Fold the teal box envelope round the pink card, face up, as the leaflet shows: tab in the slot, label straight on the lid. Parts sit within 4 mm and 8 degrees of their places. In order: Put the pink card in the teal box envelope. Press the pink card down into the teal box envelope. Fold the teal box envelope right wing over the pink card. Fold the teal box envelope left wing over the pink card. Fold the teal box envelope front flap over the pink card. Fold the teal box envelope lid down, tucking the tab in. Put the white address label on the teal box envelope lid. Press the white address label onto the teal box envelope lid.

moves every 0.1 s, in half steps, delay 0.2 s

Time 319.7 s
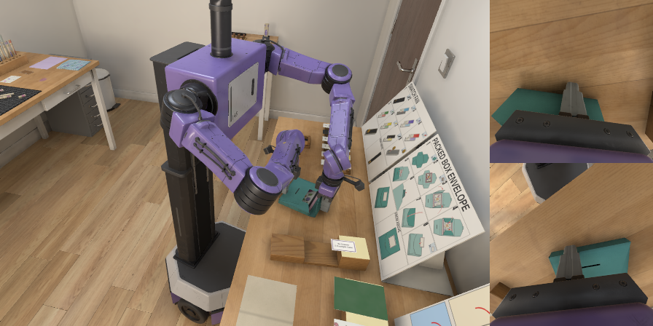C538 R539696464500600500554499584000e510623387 L574698447501600499448500414000e583611524

L477488514
L478494512
L483494508
L489488507
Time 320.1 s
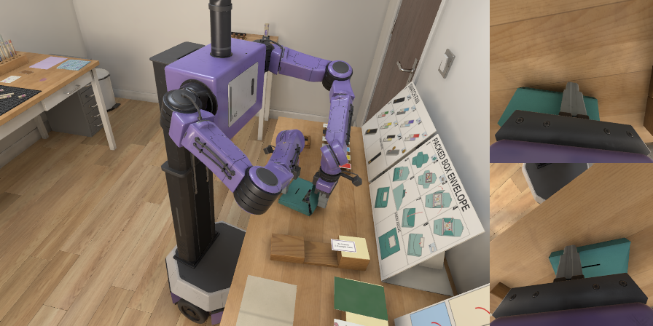C538 R539696464501600500554499584000e510623387 L570696448501600499448500414000e584610525

L485488509
L477492514
L478498512
L482500510
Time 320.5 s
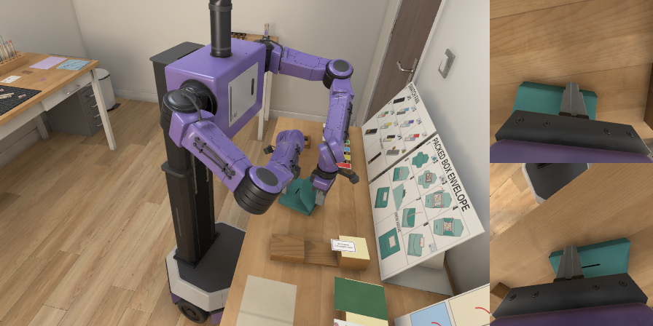C538 R539696464501600500554499584000e510623387 L568694450501600499448500414000e584608526

hold
hold
hold
hold
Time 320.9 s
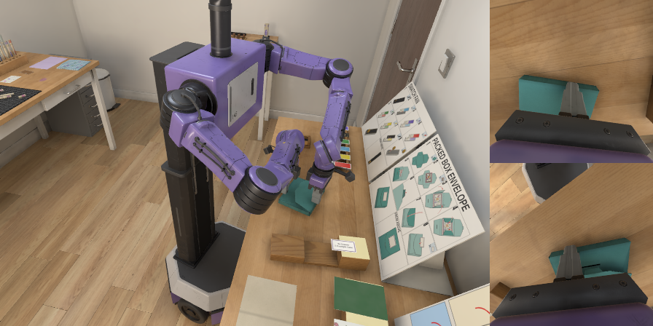C538 R539696464501600500554499584000e510623387 L566694451500600500448500414000e585608527

hold
L503504499
hold
L504506498
L504506498
L504506498
L504506498
